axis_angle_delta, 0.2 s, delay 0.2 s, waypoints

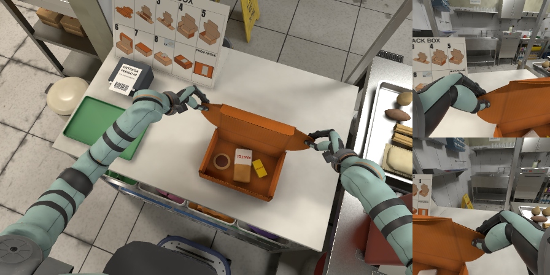R 576 -236 182, 9 69 -72, 98 -18 -6, 0, tips 13 31 104, 20 41 104, 4 42 105. L 574 76 184, 9 -69 -71, -98 -18 6, 0, tips 13 -33 104, 19 -43 105, 3 -45 105. Base. Camera 182 -88 978, 35 15 -93, 36 -93 -2

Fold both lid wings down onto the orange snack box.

right position: -1.8 0.4 0.0; rotation: -0.05 0.03 -1.00 9.7; thumb: 0.2 1.4 -0.5; index: -0.3 -0.8 -0.4; middle: 0.0 -0.6 -0.3
left position: -1.4 -0.5 0.0; rotation: 0.08 0.00 1.00 9.6; thumb: 0.2 -1.6 -0.7; index: -0.2 1.0 -0.5; middle: 0.1 0.6 -0.3
base: 0.0 0.0 0.0
